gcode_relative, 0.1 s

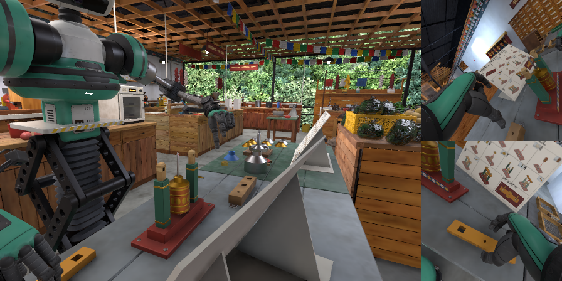R 334 -330 40, -2 20 -98, 99 10 0, 56, tips 15 12 124, 24 82 125, 6 83 125, -10 40 66, -21 39 60. L 464 159 202, 38 -43 -82, -52 64 -57, 55, tips 15 4 124, 15 -88 123, 6 -44 75, -10 -40 66, -22 -39 60. Base. Camera 730 -495 336, -41 89 -19, 91 42 1

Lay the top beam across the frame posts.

T1 G91 G1 X-0.4 Y2.7 Z-6.3 A0.0 B0.0 C0.0 S56.5
T2 G91 G1 X0.0 Y0.0 Z0.0 A0.0 B0.0 C0.0 S43.5
T2 M100 (index) 0.5 4.9 -5.1
